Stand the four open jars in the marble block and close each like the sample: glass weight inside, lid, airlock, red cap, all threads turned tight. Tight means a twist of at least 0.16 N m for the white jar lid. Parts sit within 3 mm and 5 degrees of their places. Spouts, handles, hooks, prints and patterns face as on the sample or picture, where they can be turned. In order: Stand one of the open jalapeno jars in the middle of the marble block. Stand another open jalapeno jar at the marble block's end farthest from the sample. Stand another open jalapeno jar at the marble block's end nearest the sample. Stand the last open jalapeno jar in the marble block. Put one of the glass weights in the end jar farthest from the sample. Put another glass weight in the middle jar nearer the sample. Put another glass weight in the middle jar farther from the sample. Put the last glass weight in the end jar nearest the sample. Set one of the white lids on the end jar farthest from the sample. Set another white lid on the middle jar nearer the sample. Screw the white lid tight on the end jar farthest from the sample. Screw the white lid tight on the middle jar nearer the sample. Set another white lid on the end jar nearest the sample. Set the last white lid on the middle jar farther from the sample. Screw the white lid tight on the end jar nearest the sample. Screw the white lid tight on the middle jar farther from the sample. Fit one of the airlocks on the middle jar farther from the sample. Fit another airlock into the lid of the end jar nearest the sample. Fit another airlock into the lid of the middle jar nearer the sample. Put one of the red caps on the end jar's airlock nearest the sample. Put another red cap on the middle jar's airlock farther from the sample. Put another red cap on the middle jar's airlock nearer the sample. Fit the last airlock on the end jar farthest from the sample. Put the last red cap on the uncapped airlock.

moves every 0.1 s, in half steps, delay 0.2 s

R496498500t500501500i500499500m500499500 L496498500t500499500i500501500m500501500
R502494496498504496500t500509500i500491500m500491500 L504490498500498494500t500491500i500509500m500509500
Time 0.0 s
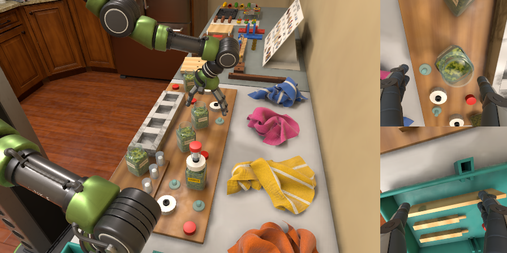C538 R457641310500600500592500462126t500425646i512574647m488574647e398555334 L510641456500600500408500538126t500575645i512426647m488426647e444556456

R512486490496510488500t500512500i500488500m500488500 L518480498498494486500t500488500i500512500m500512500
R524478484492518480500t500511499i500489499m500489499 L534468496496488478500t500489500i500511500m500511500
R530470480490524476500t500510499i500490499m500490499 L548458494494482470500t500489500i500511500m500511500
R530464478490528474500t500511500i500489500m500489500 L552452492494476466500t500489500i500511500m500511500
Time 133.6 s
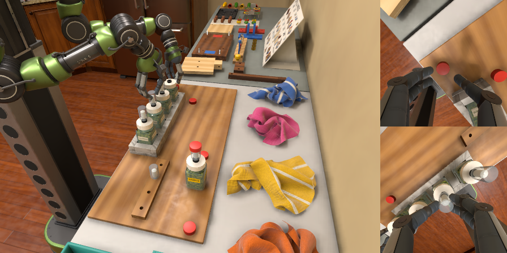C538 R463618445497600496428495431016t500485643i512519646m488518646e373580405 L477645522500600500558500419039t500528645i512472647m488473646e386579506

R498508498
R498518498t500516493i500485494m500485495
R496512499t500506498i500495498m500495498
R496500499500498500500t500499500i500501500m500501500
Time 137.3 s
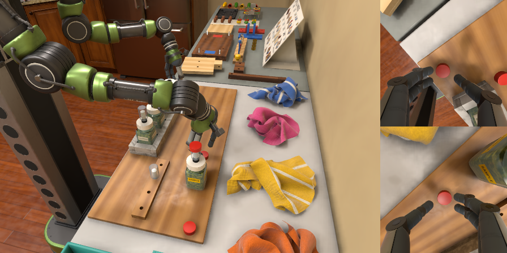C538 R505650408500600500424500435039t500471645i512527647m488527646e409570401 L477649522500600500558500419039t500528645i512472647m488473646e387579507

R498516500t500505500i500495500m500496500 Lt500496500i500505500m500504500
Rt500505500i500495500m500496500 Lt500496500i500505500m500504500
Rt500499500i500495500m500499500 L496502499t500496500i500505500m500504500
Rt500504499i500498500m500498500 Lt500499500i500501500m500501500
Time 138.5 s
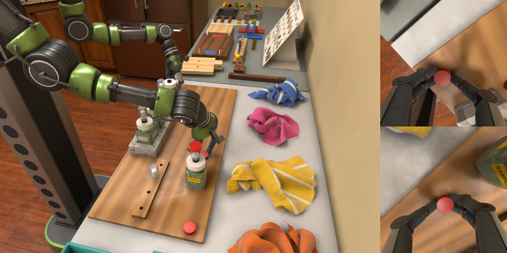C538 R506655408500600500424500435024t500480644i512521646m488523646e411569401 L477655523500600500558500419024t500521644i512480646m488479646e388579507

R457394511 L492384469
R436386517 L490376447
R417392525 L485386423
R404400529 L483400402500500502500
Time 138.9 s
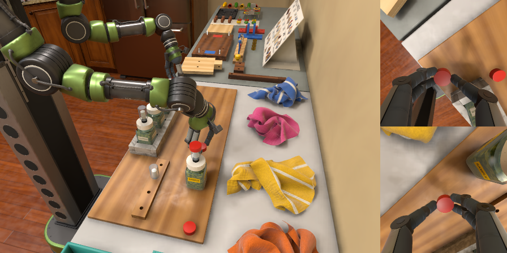C538 R503644409501600500424501435024t500480644i512521646m488522646e404572401 L477643521500600500558500419024t500521644i512480646m488479646e385579506

R396408533 L479414386
R392414534498500502500 L480422378
R391414534 L479426374
R389416534 L479430372500500500500
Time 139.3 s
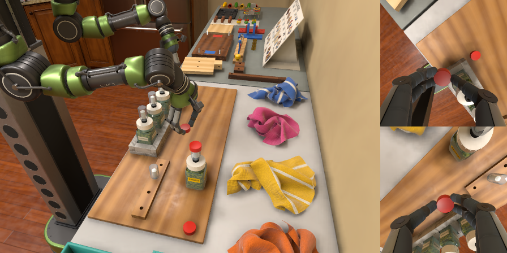C538 R489627413501600500424501435024t500480644i512521646m488522646e389577403 L475625506499600501558501419024t500521644i512480646m488479646e379578507

R391422534 L477434374
R396432533 L478438378
R410454528 L480452388
R425482523 L483474403
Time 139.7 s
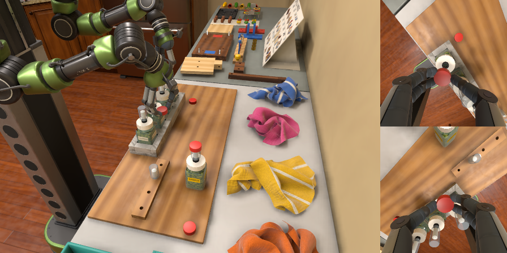C538 R469612419501600499424500435024t500480644i512521646m488522646e371580403 L471613483499600502558502419024t500521644i512480646m488479646e380578514

R446506517501500504500 L488498427
R467522511 L491518455
R483522505 L494522479
L496516493
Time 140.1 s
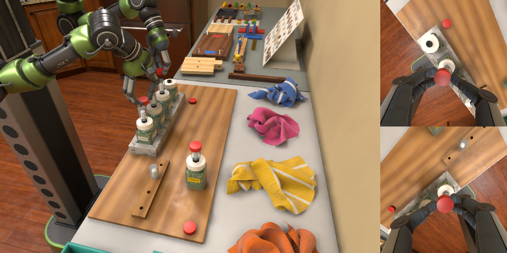C538 R459608422500600499424500435024t500480644i512521646m488522646e364580403 L469608469499600501558502419024t500521644i512480646m488479646e383579515

hold
hold
R498500500
hold
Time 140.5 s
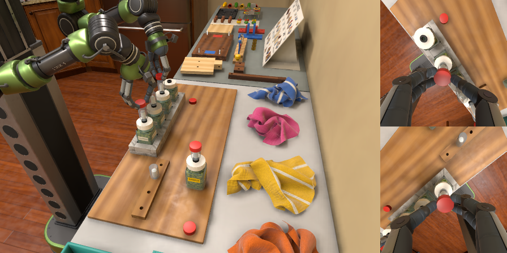C538 R457611423499600500424499435024t500480644i512521646m488522646e362579402 L468611466499600501558501419024t500521644i512480646m488479646e383579516

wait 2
R500502502 L498502500
R503508504 L498506500500500502500
R503512504 L498512500
R500516502 L498516500
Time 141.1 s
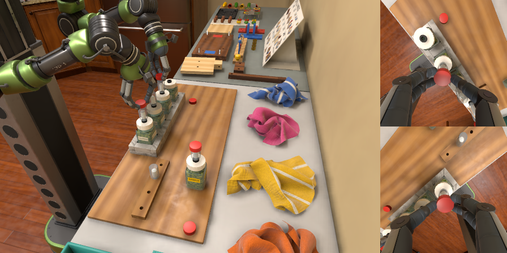C538 R457612423499600500424499435024t500480644i512521646m488522646e362579402 L468612466499600501558501419024t500521644i512480646m488479646e383579516

R498516500 L498516500
R498514500 L498516500
R498514500 L498514500
R498514500 L498514500
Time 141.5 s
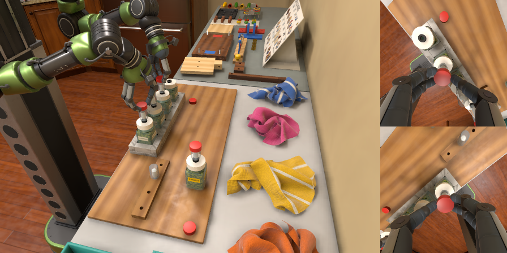C538 R457614423499600500424499435024t500480644i512521646m488523646e362579402 L468614466498600501558502419024t500521644i512480646m488479646e383579516

R498516500 L498516500
R498516500 L498516500
L498514500
Lt500485495i500515495m500515495
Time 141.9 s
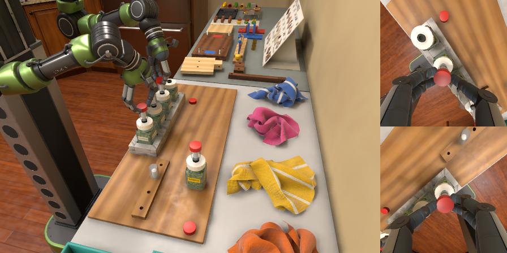C538 R457616423499600500424499435024t500480644i512521646m488522646e361579402 L468616466498600501558502419024t500521644i512480646m488479646e383579516

hold
hold
R500510500 L500508500
R500512500 L500510500
hold
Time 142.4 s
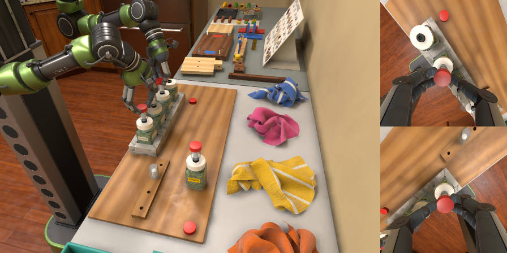C538 R457616423499600499424499435024t500480644i512521646m488522646e361579402 L468617466498600501558502419024t500521644i512480646m488479646e383579516

L498510500
hold
hold
R500500500500504500500 L500498500500504500500
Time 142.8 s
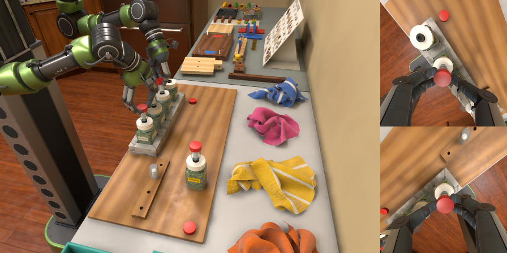C538 R457617423499600499424499435024t500480644i512521646m488522646e361579402 L468617466499600501558502419024t500521644i512480646m488479646e383579516

R498488500500506500500 L498488500500506500500
R498488500500506500500 L500486500500506500500
hold
R498492500 L498490500
hold
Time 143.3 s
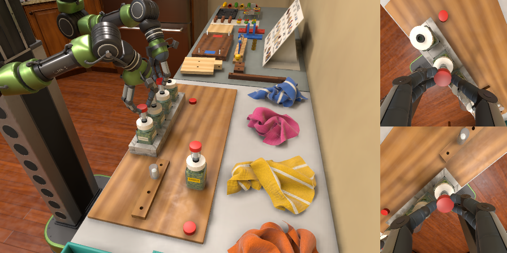C538 R457616423499600499423499437024t500480644i512521646m488522646e361580402 L468616466498600501556502417024t500521644i512481646m488480646e383579516

hold
Rt500515495i500485495m500484495
hold
hold
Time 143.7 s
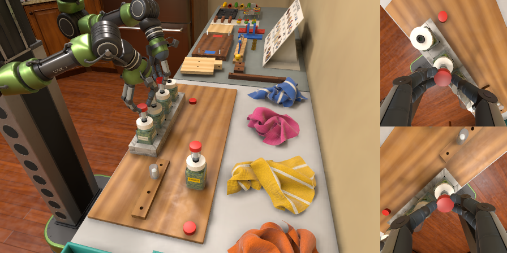C538 R457615423499600499422499437024t500480644i512521646m488522646e361579402 L468615466499600501556502417024t500521645i512481646m488480646e383579516

R500508500 L498510500
R498518500t500513496i500489497m500489497 L498518500t500488496i500510497m500511497
R498512500t500504499i500496499m500496499 L496514501t500496499i500503499m500504499
R496502501500498500500t500499500i500501500m500501500 L496500501500502500500t500501500i500499500m500499500
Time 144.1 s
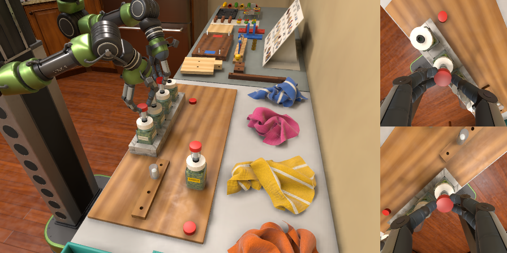C538 R458615423499600499422499437024t500479645i512520646m488522646e361579402 L469615466499600501556502417024t500521645i512481646m488480646e383579516

R498500500t500498500i500502500m500502500 L498498500t500502500i500498500m500498500
R500496500t500497500i500503500m500503500 L500496500t500503500i500497500m500497500
R500478498500502500500t500496500i500504500m500504500 L500478500t500504500i500496500m500496500
R499456496t500496500i500504500m500504500 L500456498t500501500i500498500m500499500
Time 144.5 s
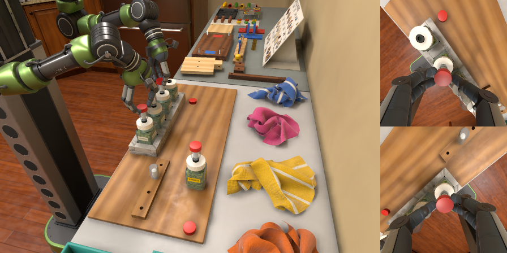C538 R457616423499600499423499437028t500477645i512522646m488524646e361579402 L468616466499600501555501416028t500523645i512479646m488478646e383579516

R505432483500504500500m500502500 L502430487t500499500m500501500
R512420467t500498500m500500501 L507418472500504500500
R524434438500506500500m500499500 L518428446500508500500m500501500
R537458411500508500500i500501500 L527454421500514500500t500501500
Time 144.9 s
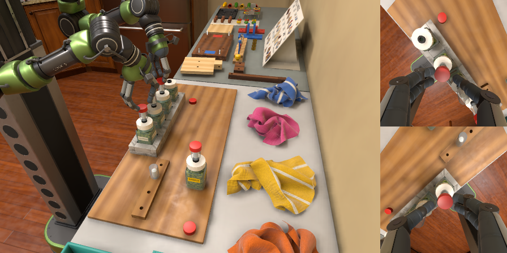C538 R458611423499600499422499437036t500473645i512526646m488528646e362580402 L469611466499600501555502416032t500525645i512476646m488475646e384579515

R547492389500510500500t500499500 L532492396500516500500t500501501m500499501
R553516377500510500500m500501500 L533522379500520500500
R556532371500510500500 L529542370500522500500
R554538371498510498500 L523550367498522500500
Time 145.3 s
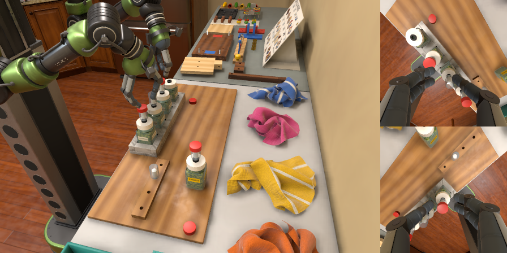C538 R464603408499600500419499441038t500472645i512527646m488527646e372580403 L473603452499600501548502413032t500525645i512476646m488476647e399580508

R554538371498510498500 L514552367498522498500
R554538371498510498500 L507554368498522498500
R556538371500512498500 L496556368498524498500
R556538371500512498500 L488556368498524498500
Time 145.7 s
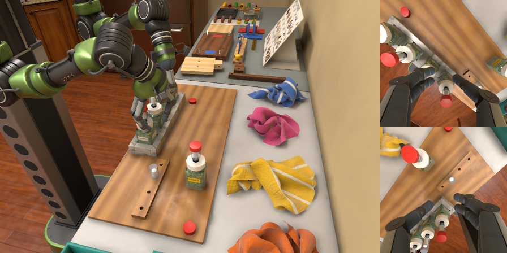C538 R473608389499600500417499445039t500472645i512527646m488528646e379579400 L477610433499600502539502408033t500526646i512476646m488475647e407579501

R556538371500512498500 L478556368498524498500
R554540373498510498500 L470554369496522499500
R553548375498510498500 L463554373496522499500
R550560384498510498500 L458554380496520499500
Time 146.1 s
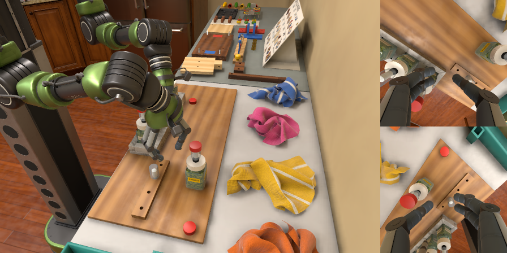C538 R482615368499600500413500450039t500472645i512527646m488528646e390577393 L476619412499600502526502403033t500526646i512476646m488475647e414576490

R542582402 L461552394498518498500
R532598424498506498500 L464548413498516500500
R519604453498504498500 L474538440
R510596478 L483530465498508500500
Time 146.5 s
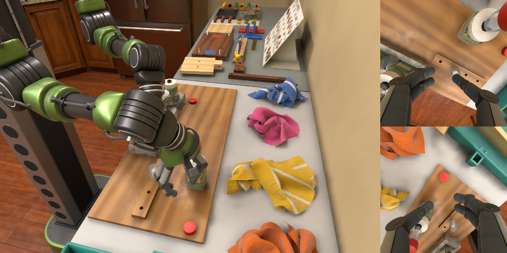C538 R491625348500600500411500455039t500472645i512527646m488528646e400572384 L470628391500600501515501401033t500526646i512476646m488475647e417572479

R503576495 L491518485
R498554502
R499528504
hold
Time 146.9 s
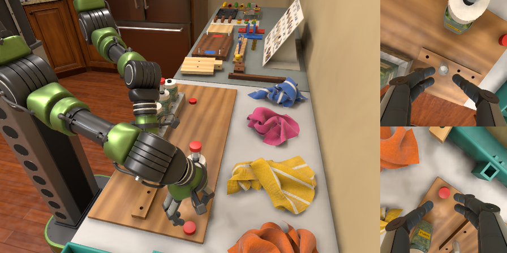C538 R494641342500600500410500457039t500472645i512527646m488528646e405568379 L467634383499600501509501400033t500526646i512476646m488475647e419569473

hold
R498500502
hold
hold
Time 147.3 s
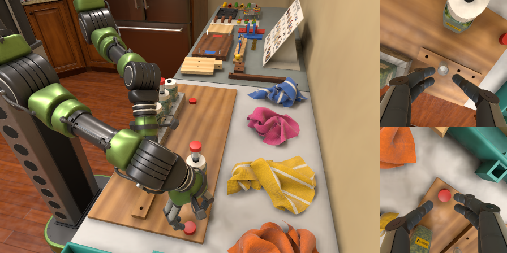C538 R494645342500600499410500457039t500472645i512527646m488528646e406568379 L467634382500600500509500400033t500526646i512476646m488475647e419569473

hold
hold
R499496504 L497498505
hold
R499496504 L499498504
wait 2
R498514502 L498514502
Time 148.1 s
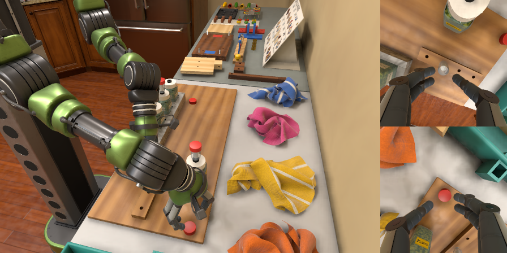C538 R494645342500600499410500457039t500472645i512527646m488528646e406568379 L467634383500600500509500400033t500526646i512476646m488475647e419569473

R496532503502500500500 L498532500498498498500
R496548503 L498546500
R496550503t500503500i500496500m500496500 L498546500t500495500i500503501m500505500
R498542502t500504500 L498538502i500504501m500506500
R498530502t500504500i500496500m500496500 L498528502t500495500i500505500m500506500
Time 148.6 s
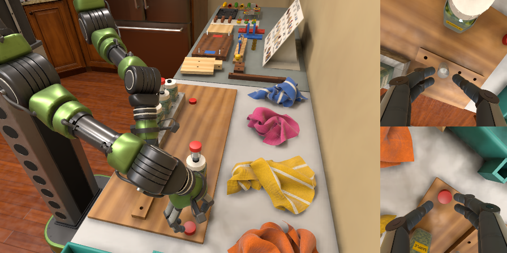C538 R494649342500600500410500457039t500472645i512527646m488528646e407567378 L467638383500600500510500400033t500526646i512476646m488475647e419569473

Rt500504500i500496500m500496500 Lt500495500i500506500m500506500
Rt500504500i500496500m500496500 Lt500495500i500506500m500506500
Rt500504500i500496500m500496500 Lt500499500i500506500m500501500
Rt500500501i500500501m500500501 Lt500493497i500505498m500506498
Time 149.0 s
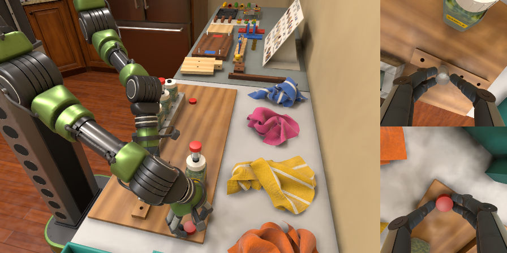C538 R494655342500600500410500457030t500476645i512523646m488523646e410566377 L467644382500600500510500400021t500520646i512481647m488481647e420568472

Rt500507498i500495499m500495499 Lt500485494i500510496m500511496
R498502502t500514495i500490497m500490497 Lt500485494m500511496
Rt500519492i500485495m500485495 Lt500487495i500510496m500511496
Rt500517493
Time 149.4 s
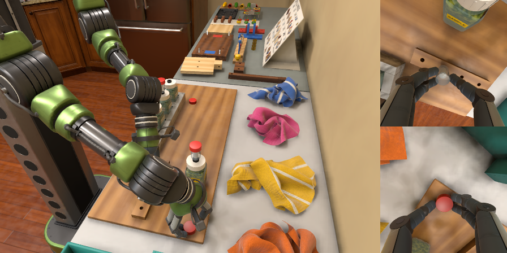C538 R494655342500600500410500457027t500478645i512522647m488522647e410565377 L467644382500600499510499400018t500518645i512482647m488483647e420568472

Rt500517494i500484495m500484495
R498490502 L498488502
R498470502 L499470504
R498438502i500485495 L504442509
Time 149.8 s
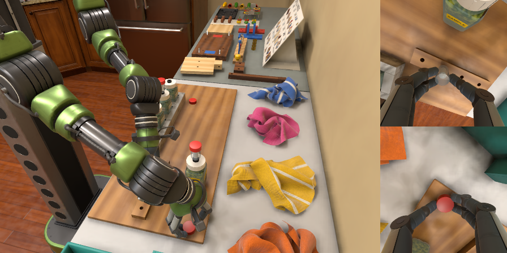C538 R494655342500600500410500457024t500480644i512521646m488522646e410565377 L467644382500600499510499400017t500518645i512482647m488483647e420568472

R498404502 L511414522t500486495i500511496m500512496
R497378505 L525400544502498500500i500512495m500512495
R497362505 L540404570502496500500t500486494
R493360518 L557424593t500484493i500513494m500514494
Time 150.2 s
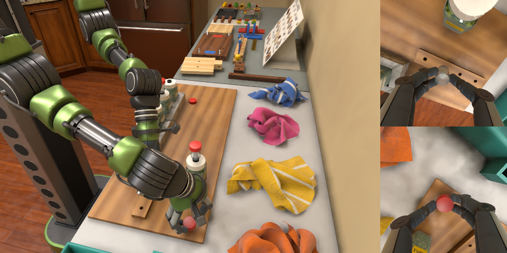C538 R494645342501600500410501457024t500480645i512521646m488521646e405568379 L468635384500600499510499400017t500517645i512482647m488483647e418570475

R489366535500498502500 L564448610502494502500t500482492i500514494m500515494
R480386563500494502500 L568466619502494502500
R471410591500492502500 L565476624502494502500t500483493i500515495
R462440618500488502500 L558480629502494500500
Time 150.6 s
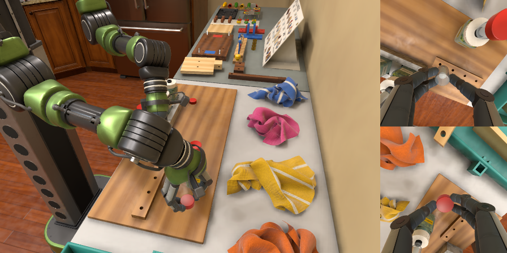C538 R493623345501600500410501456024t500480645i512521646m488521646e402571383 L477623398500600500512500401017t500517645i512482646m488484647e419573483

R459462631500488502500 L549480633502494500500
R456478639500486500500 L537480637502494500500
R457486641500486500500 L530480639502494500500
R457488641500486500500 L515482640502494500500
